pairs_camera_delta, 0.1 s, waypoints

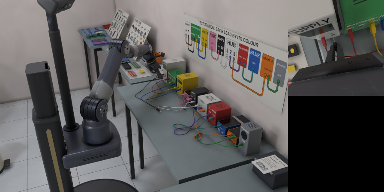R 108 -137 2012, 44 73 53, 35 41 -85, 10. Base. Camera 1638, -4 -89 -45

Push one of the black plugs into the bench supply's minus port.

position x=+8 y=-2 z=+3 grip=-10 | base forward=+0 left=+0 turn_left=+0.0
